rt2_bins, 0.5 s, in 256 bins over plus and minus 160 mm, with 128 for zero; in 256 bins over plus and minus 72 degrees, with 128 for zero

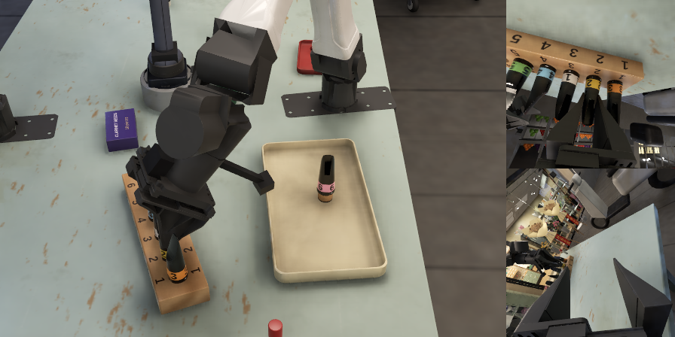R 278 -365 122, 85 47 -25, 24 -76 -61, 75. L 407 -2 69, 14 -64 -75, 97 24 -2, 22. Camera 972 61 681, -74 7 -67, 11 99 -2

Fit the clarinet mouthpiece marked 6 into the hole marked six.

0 128 128 128 128 128 128 0 127 129 127 128 129 128 131
